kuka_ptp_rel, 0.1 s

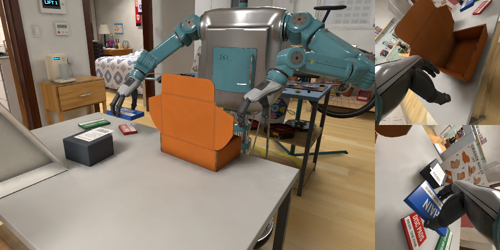R joints 34 48 -37 117 20 -87 42, 488 -311 108, -1 -24 -97, 100 -6 1, 70, tips 15 5 125, 21 90 126, 4 90 125. L joints 43 57 -46 123 55 -66 17, 445 203 142, 0 0 -100, -80 60 0, 64, tips 15 -7 125, 21 -87 126, 4 -86 125. Torso joints 330. Base. Camera 1233 427 415, -81 -48 -34, -51 86 1

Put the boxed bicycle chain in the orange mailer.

R: PTP_REL {A1 0.54, A2 -2.83, A3 -1.86, A4 2.28, A5 -2.29, A6 -4.17, A7 1.48}
R: GRIP(54.9)
L: GRIP(64.9)
